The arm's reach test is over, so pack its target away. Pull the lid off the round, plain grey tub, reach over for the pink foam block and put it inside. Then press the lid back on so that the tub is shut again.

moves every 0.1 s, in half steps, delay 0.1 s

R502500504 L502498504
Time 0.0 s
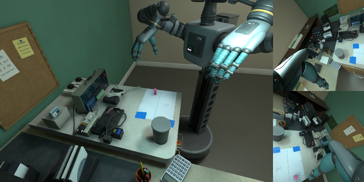C538 R505577424500600500411500453096t515488623i521606624m504606625r487607622l472604602e507546499 L559558346500600500589500547096t515512623i521394624m504394625r487393622l472396602e636545368

hold
Li501500500r500511501l500502501
Li502500500m501500500r500542494l502524507
Li502500500m502500500r502563467l506554496
Lr503549448l507560468
Lr502521458l505536455
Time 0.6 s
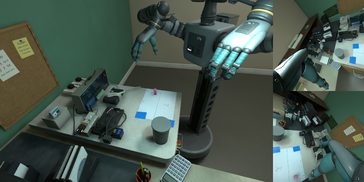C538 R505578424500600500411500453096t515488623i521606624m504606625r487607622l472604602e507546499 L559558347500600500589500547096t515512623i523395624m505394625r488440612l474425609e636545368

Ll501510466
Ll500499485
Lr500500498
L502500502r500500498l500499497
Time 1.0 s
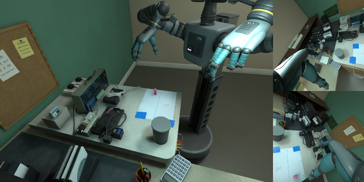C538 R505578424500600500411500453096t515488623i521606624m504606625r487607622l472604602e507546499 L559558347500600500589500546096t515512623i523394624m506394625r490461570l478462562e636545368

L504504498500498500500r500500498
L508508492502494502500r500500498
L513514485504492502500l501500500
L517520477504488502500e512516498
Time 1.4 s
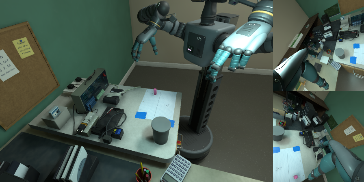C538 R505578424500600500411500453096t515488623i521606624m504606625r487607622l472604602e507546499 L560559345499600501588500548096t515512623i523394624m506394625r490461568l478461560e637546368

L519526471506486504500r500499499e514520499
L519534469506484504500e512528494
L519544467508484504500e512536492
L517552467510484502500e508540490
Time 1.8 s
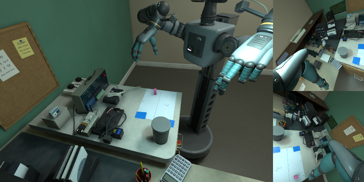C538 R505578424500600500412500453096t515488623i521606624m504606625r487607622l472604602e507546499 L564565339496600505582500557096t515512623i523394624m506394625r490460567l479461560e640552367

L511560470512484502500e506546490
L503566474512484502500e502548490
L493570480510486502500e494550488
L482574489510490500500e487550485
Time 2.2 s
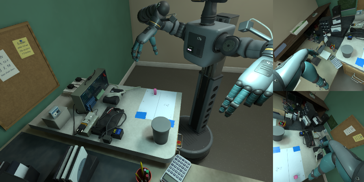C538 R505578424500600500412500453096t515488623i521606624m504606625r487607622l472604602e507546499 L566578332493599514575496566096t515512623i523394624m506394625r490460566l479461560e641562364

L472576499510494500500e481550485
Re500502494 L462574506508498500500e473550485
L451570516506500498500e465548483
L439558526502504498500e455544484
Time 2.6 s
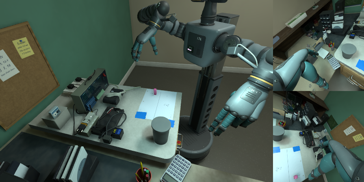C538 R505577424500600500411500454096t515488623i521606624m504606625r487607622l472604602e507546499 L559595330491597521571491570096t515512623i523394624m506394625r490460566l479461560e637573361

L431554531500508498500e445538484
L426544537498510498500e441528486
L426534541494510498500e442522490
L428526545490512498500e440514492
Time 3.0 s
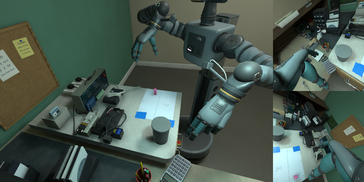C538 R505578424500600500411500454096t515488623i521606624m504606625r487607622l472604602e507546499 L544607336494597523575489566096t515512623i523394624m506394625r490460566l479461560e626581358

L432520545488514498500e444508494
L436512543488512500500e446502496
L442506542488512500500e446496498
L450502538486512499500e454490498
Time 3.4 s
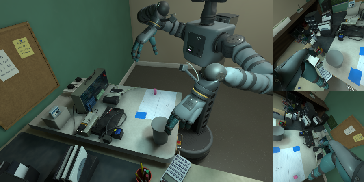C538 R505578424500600500411500453096t515488623i521606624m504606625r487607622l472604602e507546499 L529612345498599515580493559096t515512623i523394624m506394625r490460566l479461560e614582357

L459498534486510499500e456492500
L465496529486508499500e464488501
L473496525488508500500e472486501
L481496519492506500500
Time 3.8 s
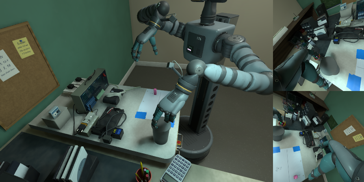C538 R505578424500600500411500453096t515488623i521606624m504606625r487607622l472604602e507546499 L519612351500600505585498553096t515512623i523394624m506394625r490460566l479461560e605580357

L487496514494504500500
hold
hold
hold
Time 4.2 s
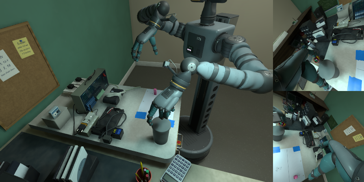C538 R505577424500600500411500453096t515488623i521606624m504606625r487607622l472604602e507546498 L515612354500600500587500550096t515512623i523394624m506394625r490460566l479461560e602579357

hold
hold
L502498506
hold
hold
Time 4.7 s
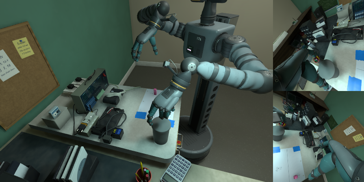C538 R505578424500600500412500453096t515488623i521606624m504606625r487607622l472604602e507546498 L516612354500600500586500550096t515512623i523394624m506394625r490460566l479461560e602579357

hold
L502516502
L502534502
L502544502
L500544502
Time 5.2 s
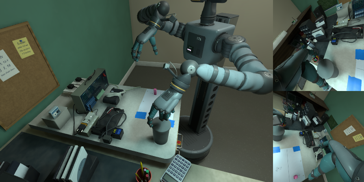C538 R505578424500600500411500453096t515488623i521606624m504606625r487607622l472604602e507546499 L516615354500600500586500550096t515512623i523394624m506394625r490460566l479461560e603580357

L500540502
L502534502
L502520502
hold
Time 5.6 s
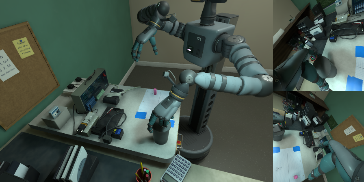C538 R505578424500600500411500453096t515488623i521606624m504606625r487607622l472604602e507546498 L516625354500600500586500550096t515512623i523394624m506394625r490460566l479461560e604584357

hold
hold
R490508512492500496500t500505501i500495501m500495500r500495500l500497502 Lt500495501i500508501m500505500
R479520521484500493500
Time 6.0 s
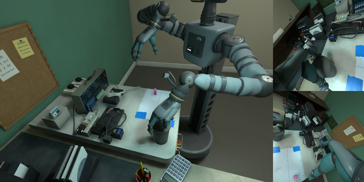C538 R505578424500600500412500453096t515488623i521605624m504606625r487606622l472604602e507546499 L516625354500600500586500550096t515512623i523395624m506394625r490460566l479461560e604584357

R467532531476500489500t500504501i500496501m500495500r500495500l500497502 Lt500496501i500507500m500505500
R458540538471500485500t500505501i500497500m500499500l500498501 Lt500494500i501505500m500505500
R454546542469500483500t500501500i500499500m500498500 Lt500494500i501505500m500505500
R454548542469500483500m500499500 Lt500495500i500506500m500505500
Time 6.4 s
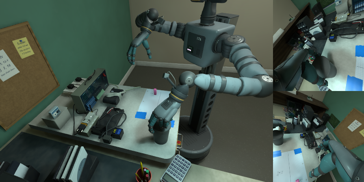C538 R497585430510598481412500453090t515495625i521599626m504601625r488600622l472600605e503556513 L515625354500600500586500550086t515504624i524405625m506401625r490460566l479461560e604584357

R454548540467500483500 Lt500499500i500501500m500505500
R454548540467500483500 L502494502m500505500
R454548540467500485500 L502476502t500499500m500505500
R456548540467500485500 L502454504m501500500
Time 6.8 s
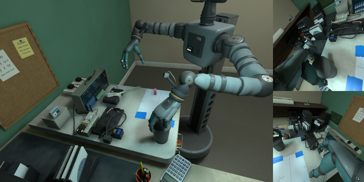C538 R487596438523588458412500453091t515494624i521600625m504600625r488600622l472600605e506570533 L516625354500600500586500550082t515504624i524406625m506407625r490460566l479461560e604584357

R460544536467502483500 L498432512t500484502i499508501m500506500r500500498l500500499e482474499
R465538531469502483500 L493420522502500502500t501469500i499515501m500512499r500500497l500500497e474472501
R471540523471500485500 L486434537506500504500t502459497i499520500m500519498r500500497e470476503
R477544513476500489500 L482456553514500507500t502461497i498521500r500500497l501500497
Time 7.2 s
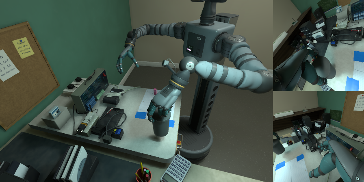C538 R479605444533571438412500453091t515494624i521600625m504600625r488600622l472600605e513578546 L514610357499600501586500550078t515500625i524407625m506408625r490460564l479461558e601579357

R492552492486502493500 L479476563522502511500r500500497
R507556472 L475486569527502515500m500520497r500500497l501499498
R515546467 L471492579529502517500r500500497l500500498
R517530471 L468494589531502517500
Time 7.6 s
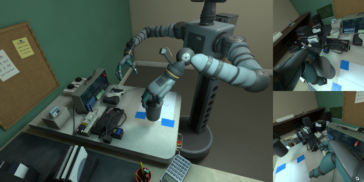C538 R478616441536564432411500454091t515494624i521600625m504600625r488600622l472600605e514584546 L508605372490598518587499549077t515500625i524408626m506408625r490460561l479460555e597578358

R513516483 L466494597531502517500r500499497l500500498
L466492597529502517500
L466494597529502517500
L466494595529502517500m500519498r500499499l500499499e463522517
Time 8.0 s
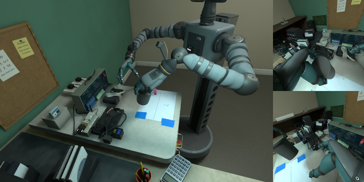C538 R479619438536564432411500454091t515494624i521600625m504600625r488600622l472600605e513586543 L500603394479589540588500548077t515500625i524408626m506408625r490459558l479460553e591583360

L469496581527502515500e469520515
Re496496496 L473498569525502513500
L471500571516502509500r499499499l500499499
L467502579
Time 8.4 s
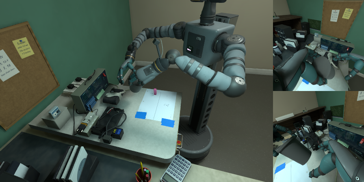C538 R479619438535564432411500454091t515494624i521600625m504600625r488600622l472600605e513585543 L492602412471577556589500547077t515500625i524408626m506408625r490459557l478459552e585588363

L463504581
L463504577
L472506559
L482502539
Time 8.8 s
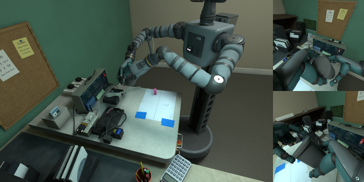C538 R479619438535564432411500454091t515494624i521600625m504600625r488600622l472600605e513585543 L483604430471577557589499546077t515500625i524408626m506408625r490458556l478458551e571590371

L493500520
hold
hold
hold
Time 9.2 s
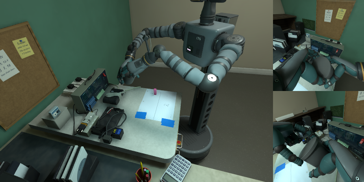C538 R479619438536564432411500454091t515494624i521600625m504600625r488600622l472600605e513585543 L481604433471577557589500546077t515500625i524408626m506408625r490458556l478458551e566590375

hold
hold
hold
R506498498 L504498496
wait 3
